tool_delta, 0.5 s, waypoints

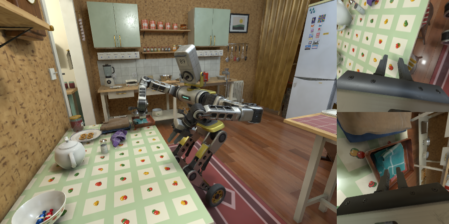R -237 439 1224, -20 73 65, -23 -68 70, 19. L 8 397 740, -57 80 18, 80 50 34, 29. Base. Camera 1268, -1 31 95, 100 4 0

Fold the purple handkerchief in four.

R498514441541510502511 L500500500 B500500500
